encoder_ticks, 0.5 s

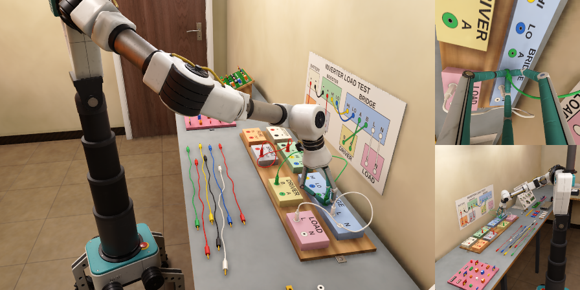R joints 39 63 -62 76 59 -55 50, 568 -606 55, 24 -15 -96, 81 -52 28, 6, tips 0 -8 196, 8 6 197, -8 5 197. Torso joints 526. Base. Camera -107 -1194 703, 40 79 -47, 89 -46 -2
2486,2764,1347,2917,2721,1417,2623,6,0,-8,196,8,6,197,-8,5,197,526,0,0,2048

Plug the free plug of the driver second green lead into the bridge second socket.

2488,2769,1349,2928,2723,1407,2625,11,0,-11,196,10,8,198,-10,7,198,525,0,0,2048
